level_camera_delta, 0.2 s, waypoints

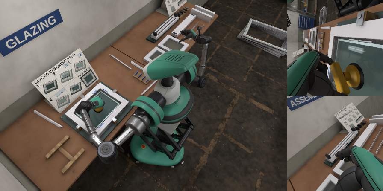R 352 960 1199, -83 52 19, 22 0 98, 96, tips 15 -12 123, 21 106 124, 4 106 125, -13 107 122, -28 104 102. L -271 1152 658, -26 83 49, -91 -5 -41, 53, tips 16 -2 126, 15 -94 127, 6 -45 62, -10 -43 56, -22 -42 51. Base. Camera 1263, 4 84 54, 100 -5 0

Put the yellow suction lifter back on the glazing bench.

R500500501 L502503501495500509485t500457495i503540498m500500500r500500500l500500500 B500500500
